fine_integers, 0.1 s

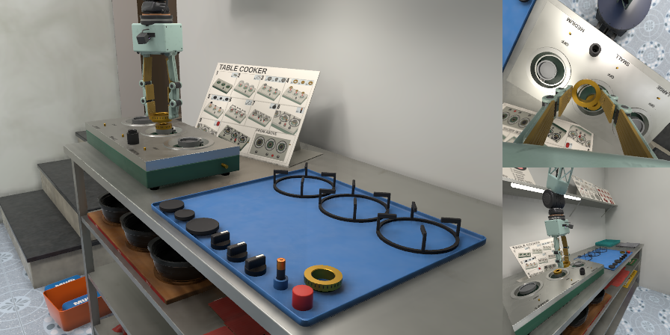R 758 83 163, -1 -1 -100, -43 90 -1, 73. Base. Camera 191 -1209 427, 54 79 -30, 83 -56 0
75830,8348,16260,6926,-30551,167,7278,0,0,0

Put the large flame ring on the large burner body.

76565,14025,16660,6942,-30618,-120,6320,-10,3,1
